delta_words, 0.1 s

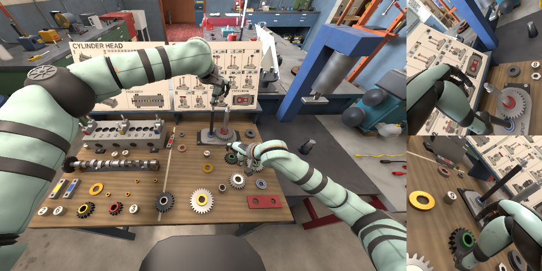R 125 493 316, -14 99 10, -49 -16 86, 42, tips 13 1 100, 13 75 100, 5 36 62. L 66 300 442, 6 100 -4, -65 1 -76, 34, tips 13 -7 95, 13 -71 94, 5 -36 63. Base. Head -1 41. Camera 549, 0 75 66, 100 0 0

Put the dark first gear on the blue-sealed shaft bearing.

R left 25 near 3 tipnear 6 ccw 5 tipleft 5 close 9t500509500i500492499m500500498 L left 41 up 12 near 30 tipnear 2 cw 1 tipright 2 close 5t500497495i500503497m500500500 B500500500
